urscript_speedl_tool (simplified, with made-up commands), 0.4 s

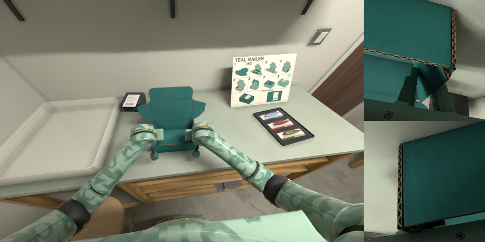R 65 522 371, -5 81 58, -100 0 -8, 10. L -138 495 352, -6 78 62, -100 0 -9, 21. Base. Head -6 49. Camera 549, 0 75 66, 100 0 0

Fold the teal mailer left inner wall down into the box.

right: speedl(in_tool([0.000, 0.000, 0.000, 0.00, 0.00, 0.00]), a=5)
right: rq_move(236)
left: speedl(in_tool([0.012, 0.013, 0.016, 0.01, 0.01, -0.02]), a=5)
left: rq_move(234)
set_base([0.000, 0.000, 0.000])
set_head([0.00, 0.00])
